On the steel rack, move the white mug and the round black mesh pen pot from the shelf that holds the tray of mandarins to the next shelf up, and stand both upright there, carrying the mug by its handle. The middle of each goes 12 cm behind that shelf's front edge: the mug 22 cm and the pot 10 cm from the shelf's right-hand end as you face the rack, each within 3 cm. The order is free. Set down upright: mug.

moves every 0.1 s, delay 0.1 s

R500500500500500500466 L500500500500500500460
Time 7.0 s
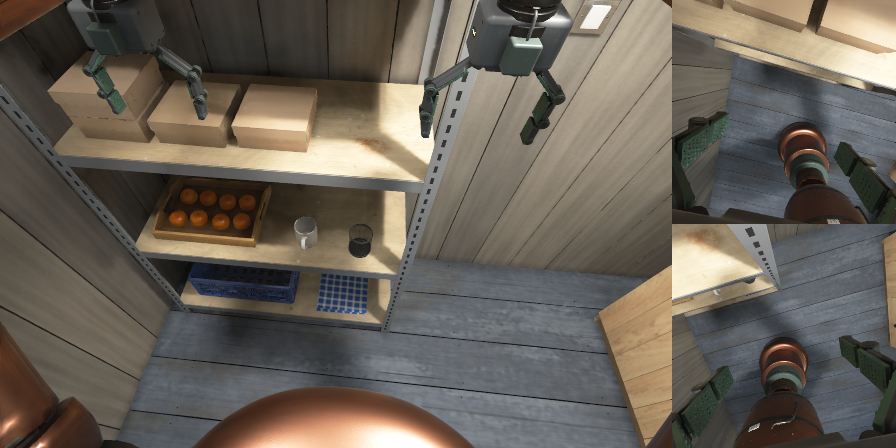C553 R553588354500600500600500490138e599543283 L424595376500600500600500490138e398545293

R499503500501500500500 L501503500501500500460
R498509501 L503508500502500500460
R496520503504499500500 L507518501504500500460
R493532507506498499500 L510529503507499499460
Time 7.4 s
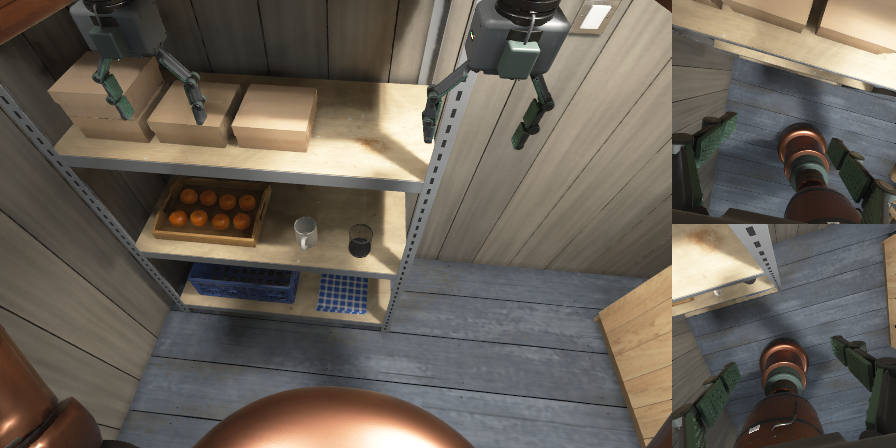C553 R552590354500600501600500490118e599543283 L424596377500600501600500490118e397546292

R491546510508498499500 L514542505509499499460e481507491
R488557512510497499500 L517552506512499498460e479508490
R487563514511497500500 L519559506513500498460e480509491
R487567515512497500500e510512505 L521562506514500498460e480513494
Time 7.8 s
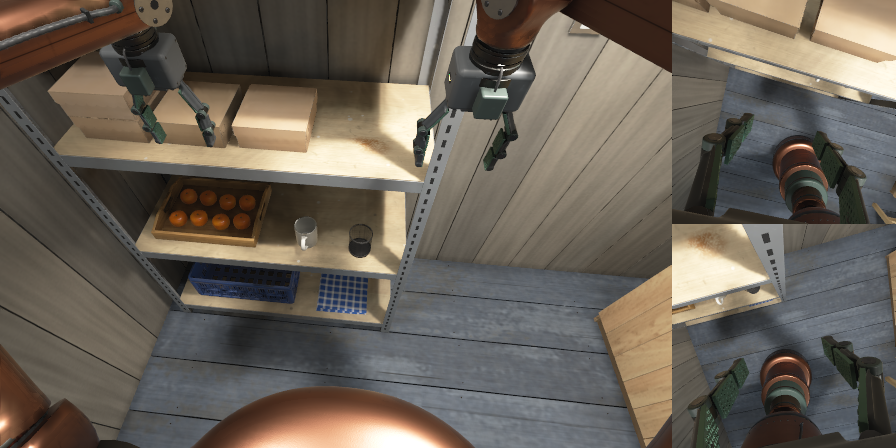C553 R549605358501599510600499493104e603546283 L429610378500599511600501492081e392548290

R488567516513497500500e507512507 L521563506514499498463e478521500
R487568516513497500500e504513510 L521563507514499498500
R487568516512497500500e501514513 L520563507514499498500e481527508
R487567516512497500500e497515517 L521563507515500498500e484528511
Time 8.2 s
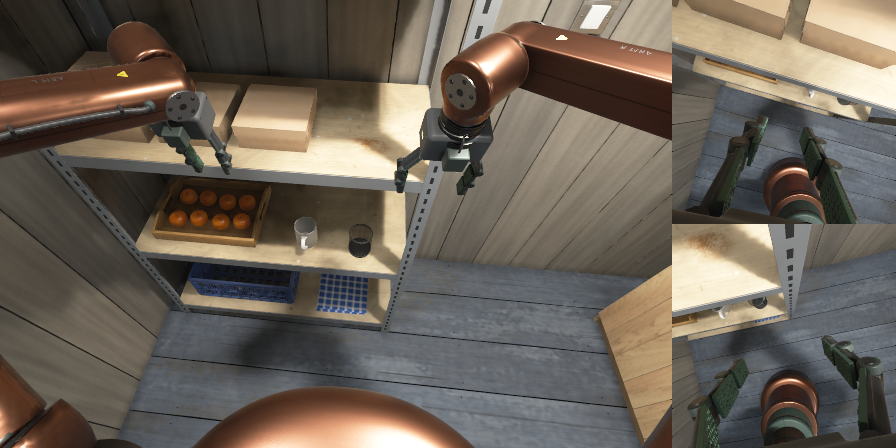C553 R545628363501597524600499496104e605550286 L436631381501596526600501493045e386553290

R488568517512497500500e493515519 L521563507515500498500
R487568517512497501500e489516522 L522564507515501498500e490532518
R487567518512497501500 L521564507515500498500e493536522
R486567518512498501500 L522564506515500498500e494541525
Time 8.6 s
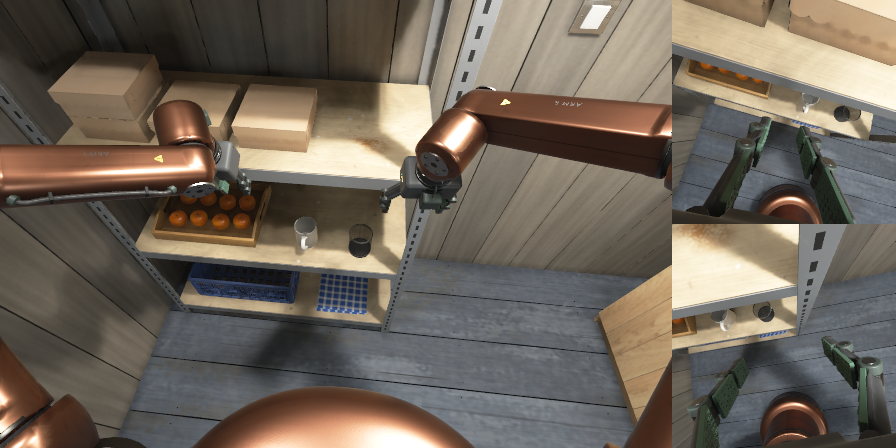C553 R540651369501593536600500499104e603555292 L442652384502591542600501493040e382561294

R486567519512498500500 L522564506515500498500e497543527
R485567519511498500500 L522564506515501498500e501549530
R485567519511498500500 L522565506515501498500e503554531
R485567519511498500500 L522565506515501498500e505561531
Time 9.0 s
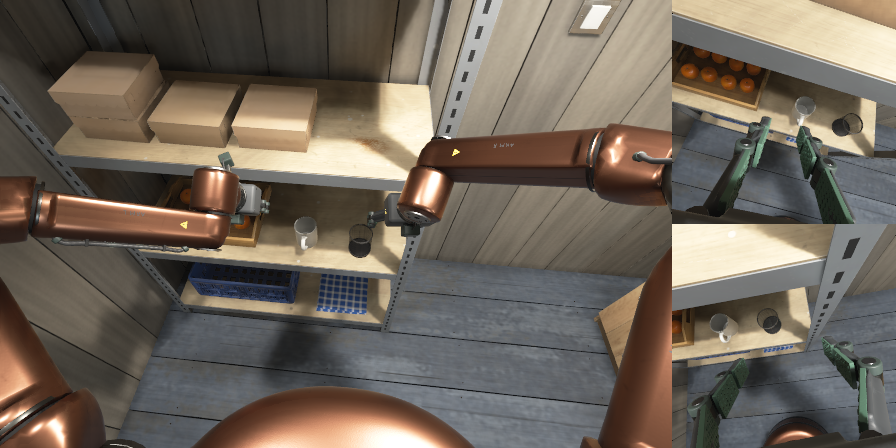C553 R536673375499588548600500502104e594561302 L449673386502583556600501494040e382575303

R485567519511499500500 L522566506516501498500e509565531
R485566519511499500500e473527523 L522566506516501498500e512570528
R484566520511500501500e472556530 L522566506517501498500e516574526
R484566521512500500500 L522566506517501498500e519577522
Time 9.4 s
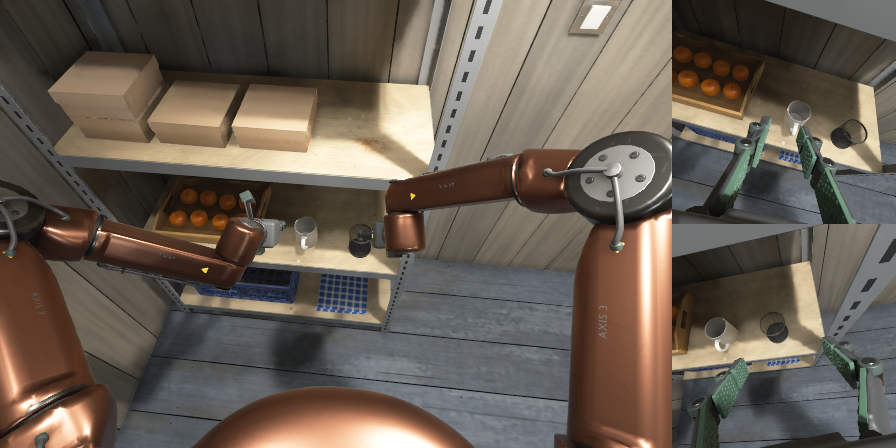C553 R531695381498582558600500503104e581572312 L457695388504572569600501493040e385595314

R483567521512501500500 L522566505517501498500e521578517
R483565522512501500500 L522566505517502498500e524579512
R484560520512501500500 L520562504516502498500e526575507
R486554518511501500500 L518556503515502498500e525568502
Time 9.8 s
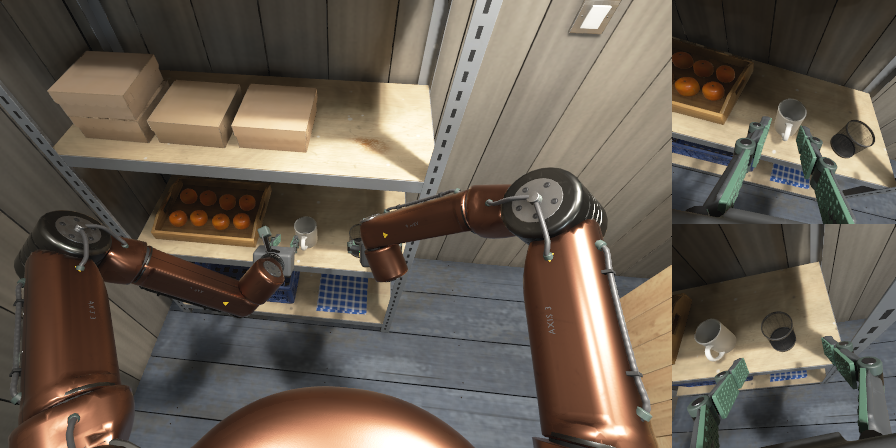C553 R525717388498574567600500503104e574594321 L464717390506558581600501492040e392619321

R489543514509500500500 L515544503512501498500e522554499
R492531511507500500500 L511532502509501499500e517540498
R496518507 L506519502506501499500e511525498
hold
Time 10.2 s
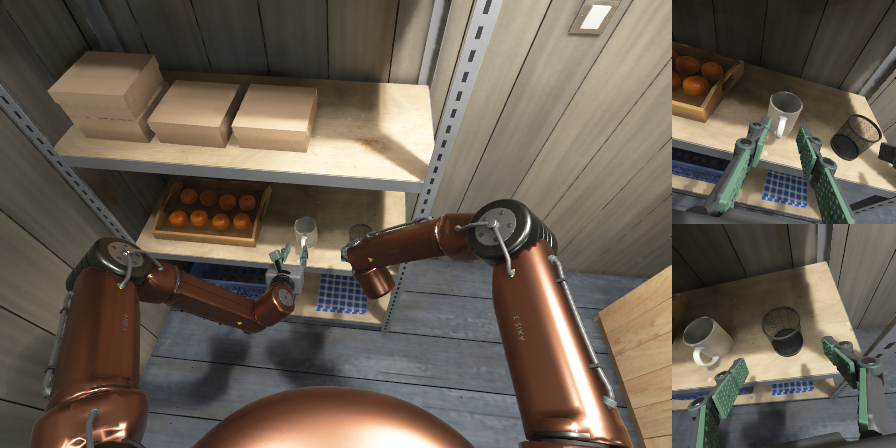C553 R521732392498568573600500503104e568613323 L469731391508547588600500491040e400639321

hold
hold
L500500499
R501504500e506508500 L501504499e486525485
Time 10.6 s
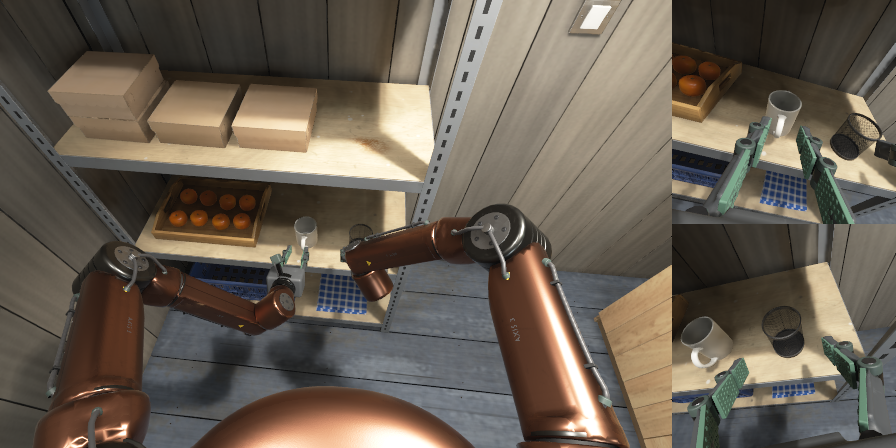C553 R521733393498567574600500503104e567616323 L469733391509546589600500490040e401642321

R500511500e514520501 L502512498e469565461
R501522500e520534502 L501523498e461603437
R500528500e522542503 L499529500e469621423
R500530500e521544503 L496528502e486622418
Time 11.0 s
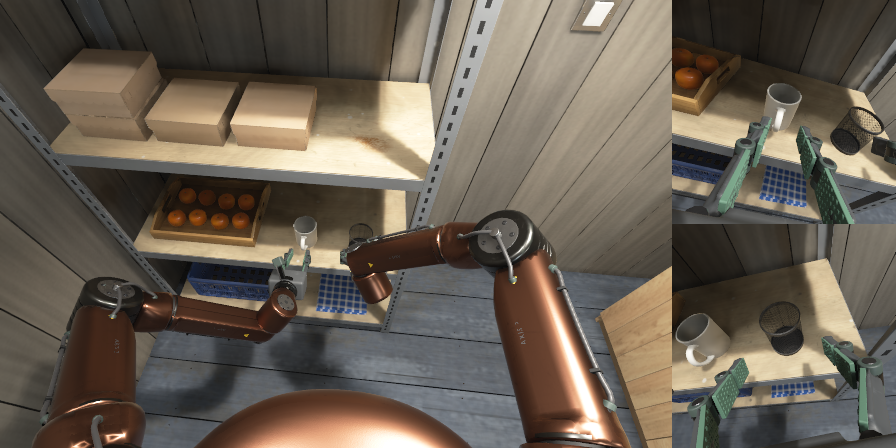C553 R521734391498567574600500502104e570618321 L471734388509547588600499490040e394654310

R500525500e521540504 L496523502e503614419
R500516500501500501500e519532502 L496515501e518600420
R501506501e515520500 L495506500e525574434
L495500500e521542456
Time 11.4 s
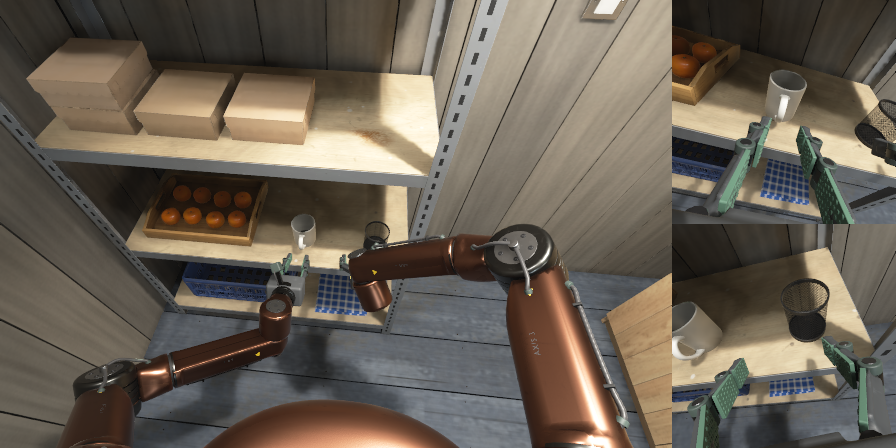C553 R521733386498567574600500502104e576623317 L470733384509547588599500490040e392683279

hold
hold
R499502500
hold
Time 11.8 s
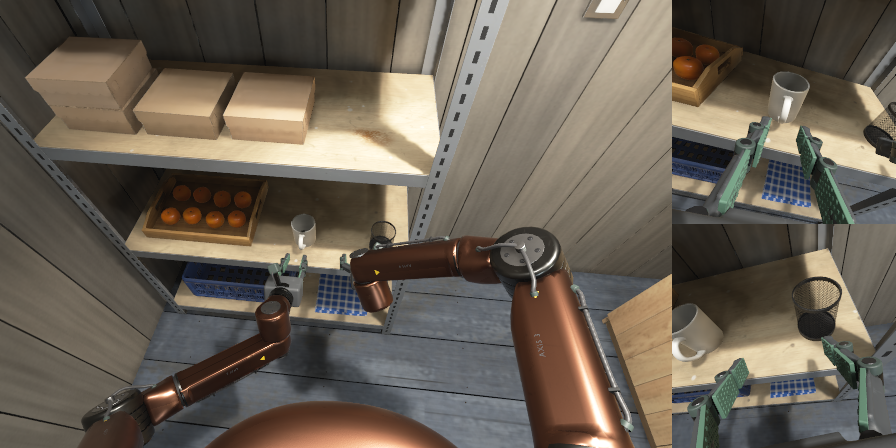C553 R521733386498567575600500502104e578624317 L468733384509546588600500490040e396693269

hold
R501500501500502500500 L500500501
R502501503500505500500 L500501502
R504502507500510500500 L500502503
R505503510500515500500 L501502505
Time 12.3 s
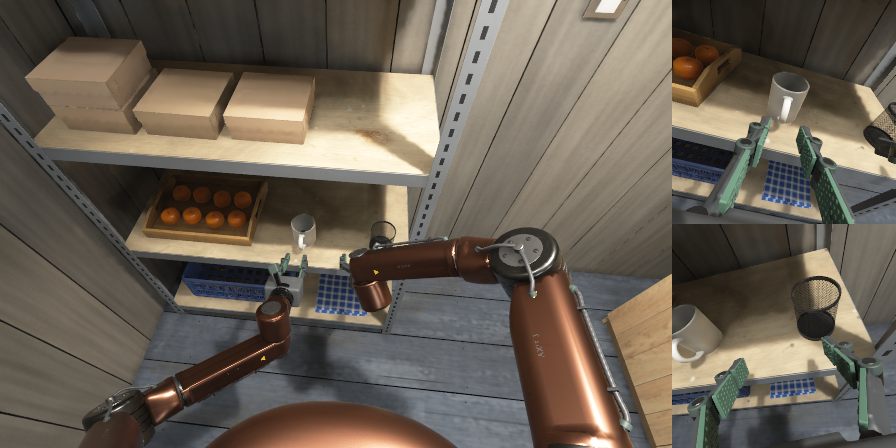C553 R521733386499567575600500500104e578625317 L468733384509546589600500490040e397694269

R507504513500520500500 L501503507
R508504514501523500500 L501503508
R509505516501524500500 L500504508
R509505516501524499500 L500504509
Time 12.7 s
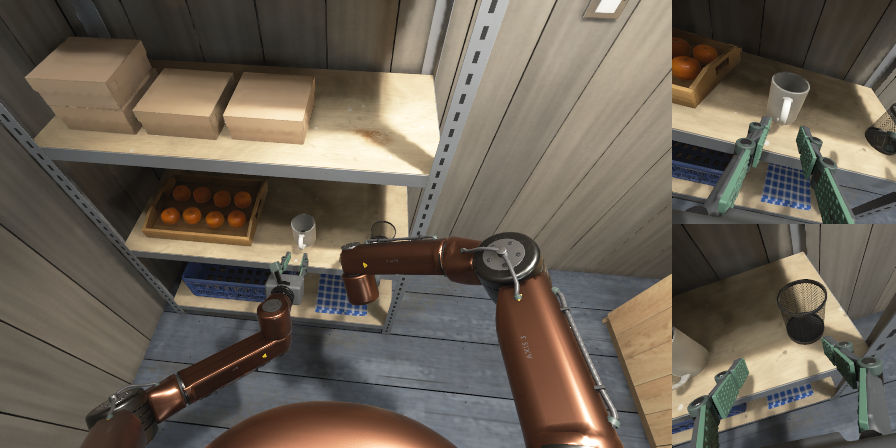C553 R523734390514567573598501480104e571629317 L469734386509546589600500490040e398694270

R511506519500525499500 L500505511
R513508522500524499500 L502506513
R518512527500521500500 L502508517
R522515532501515500500 L503509521
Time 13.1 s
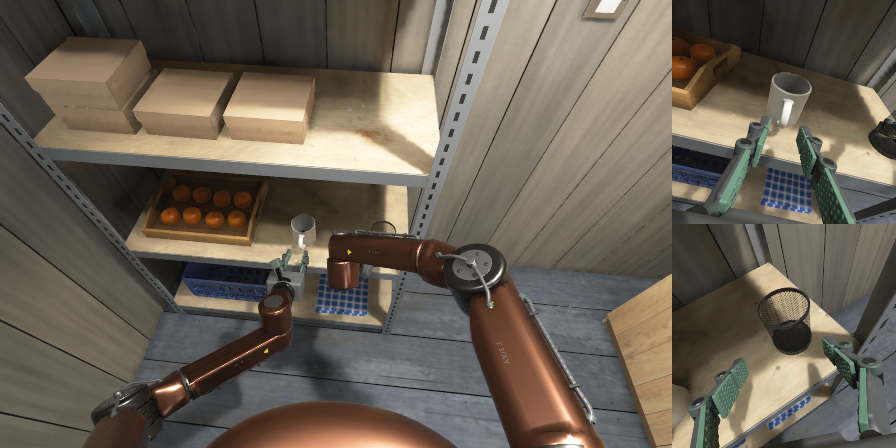C553 R526736397535566566588500453104e560637316 L469736390509546589600500490040e400694271

R525517534501509500500 L503509524e513498517
R525517534 L502510524e513497517
R521514529 L502507521
R516511522 L502506516
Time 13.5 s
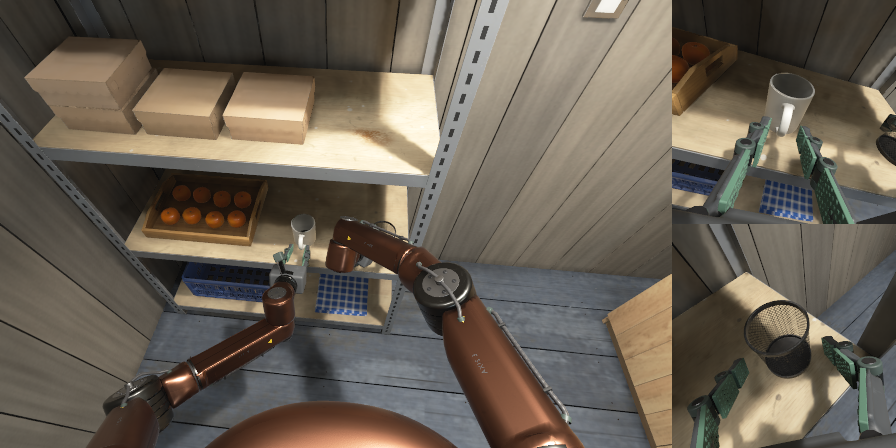C553 R534742407545566560581499441104e548647312 L470739397509545589600500490040e404693276

R510506514
L500501504
R501500503
hold
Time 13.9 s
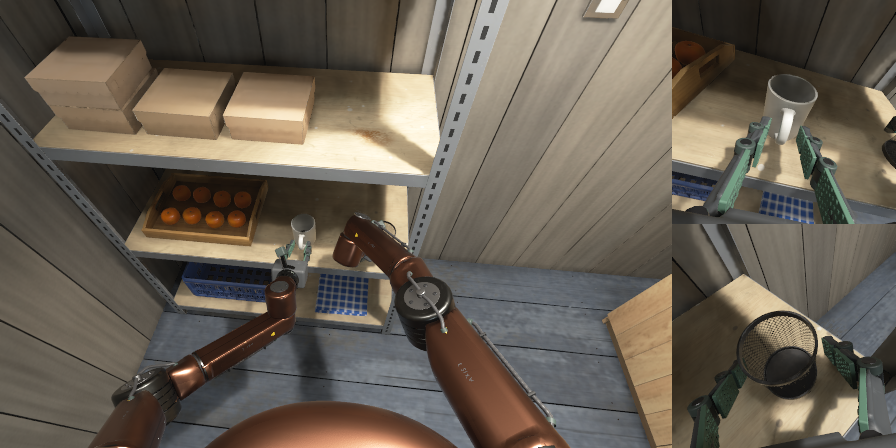C553 R538745413545566560581500441104e541652309 L470740401509546589600500490040e407693279

hold
hold
hold
R500499500500500500467 L500500499500500500460
hold
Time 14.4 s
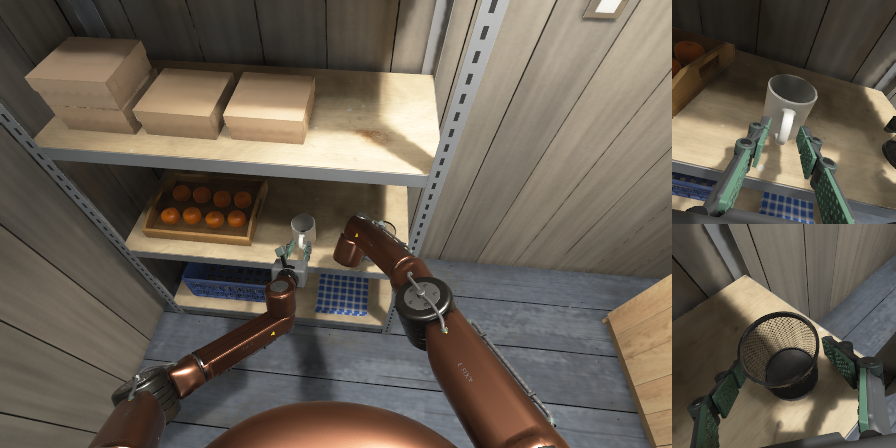C553 R538745413544566561581500441104e541652309 L470740401509546589600500490040e407693279

hold
hold
hold
hold
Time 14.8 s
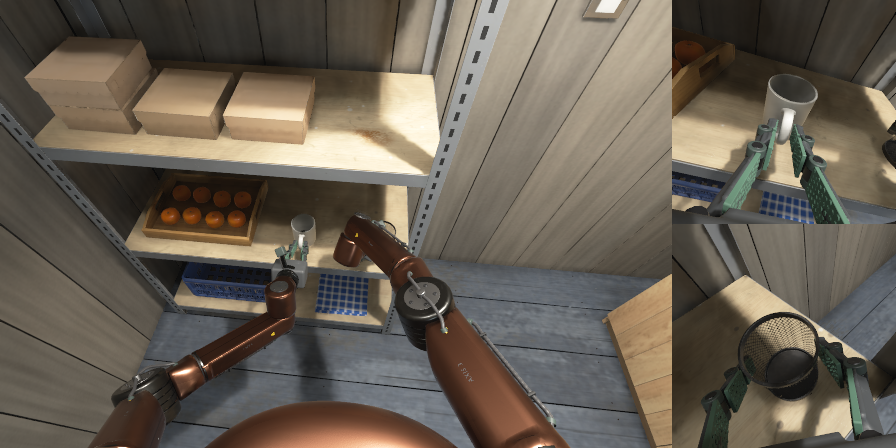C553 R538745413544566561581500441082e541652309 L470740401509546589600500490017e407693279

hold
hold
L500499500
R500497499500500500490 L500497499
R499493499 L500493499
